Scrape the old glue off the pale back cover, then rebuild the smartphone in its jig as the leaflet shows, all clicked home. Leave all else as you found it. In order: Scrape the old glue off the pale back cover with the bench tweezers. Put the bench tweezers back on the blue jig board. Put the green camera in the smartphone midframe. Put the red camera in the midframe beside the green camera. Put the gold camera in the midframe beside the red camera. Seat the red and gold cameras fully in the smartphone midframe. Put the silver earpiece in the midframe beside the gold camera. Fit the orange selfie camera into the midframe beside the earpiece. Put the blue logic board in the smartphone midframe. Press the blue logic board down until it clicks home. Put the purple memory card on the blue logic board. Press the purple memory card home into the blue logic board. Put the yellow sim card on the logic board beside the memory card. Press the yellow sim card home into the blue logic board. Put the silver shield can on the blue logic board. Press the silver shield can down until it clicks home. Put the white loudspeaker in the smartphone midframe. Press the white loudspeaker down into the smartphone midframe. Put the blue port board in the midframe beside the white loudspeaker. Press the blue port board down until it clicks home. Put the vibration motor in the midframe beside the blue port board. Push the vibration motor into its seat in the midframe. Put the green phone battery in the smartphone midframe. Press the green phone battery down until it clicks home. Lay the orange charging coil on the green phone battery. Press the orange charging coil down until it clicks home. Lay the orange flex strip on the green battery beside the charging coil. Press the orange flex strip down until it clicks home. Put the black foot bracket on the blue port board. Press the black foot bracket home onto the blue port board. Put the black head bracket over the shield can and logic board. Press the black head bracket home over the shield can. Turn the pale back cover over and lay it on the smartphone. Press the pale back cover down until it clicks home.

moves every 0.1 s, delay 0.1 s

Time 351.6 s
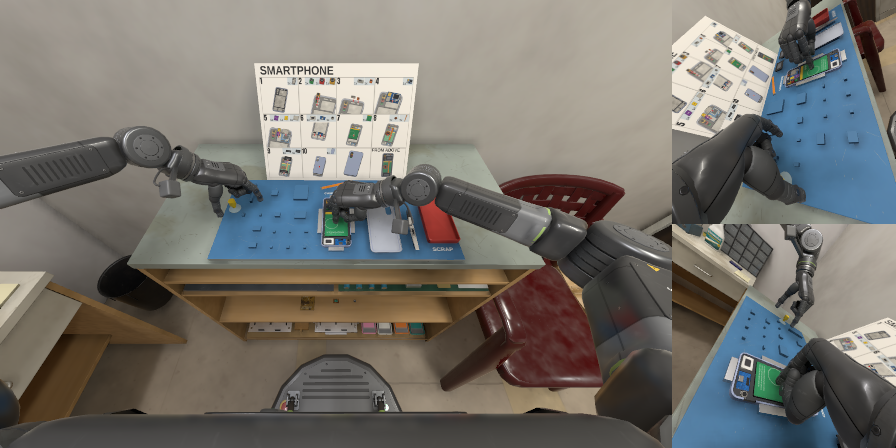C552 R500617342467594509409466525000t521545580i517548625m506544575r490540566l477539560e604580292 L439611349500600500413500450059t515504624i515403625m507456574r490460566l479461560e374546277 E500550

R500478499
R500477499
R501480499e501488503
R501488499
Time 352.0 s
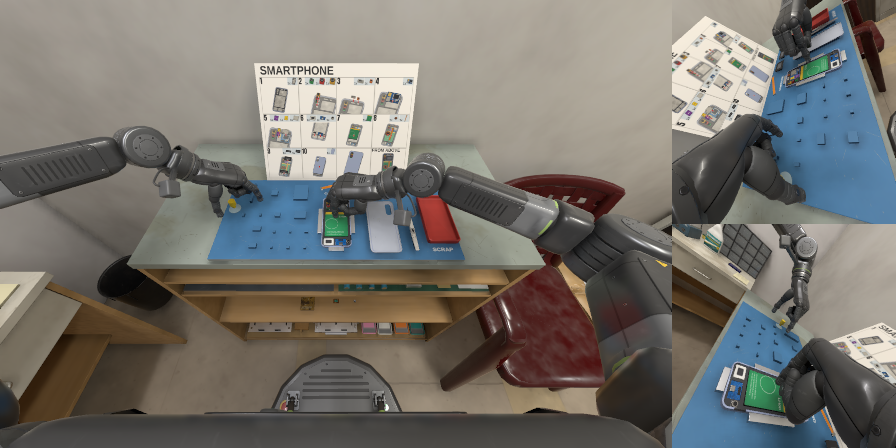C552 R499610342467594509409466525000t521545580i517547624m506544575r490540566l477539560e604577294 L439611348500600500413500450059t515504624i515403625m507456574r490460566l479461560e374545276 E500550

R501494499
hold
hold
Ri500501500
Rt500500508i499509502
